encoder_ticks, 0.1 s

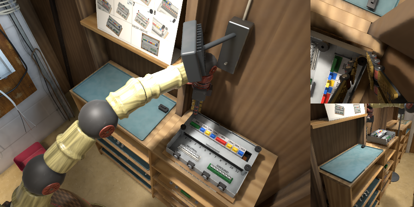R joints 21 41 9 47 0 81 50, 748 -277 109, 1 -1 -100, 95 32 1, 23. Torso joints 14. Base. Camera 161 -456 919, 51 35 -79, 55 -84 -1
2288,2513,2155,2586,2046,2974,2619,23,14,0,0,2048

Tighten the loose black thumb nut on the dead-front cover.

2288,2509,2157,2591,2046,2966,2569,38,14,0,0,2048
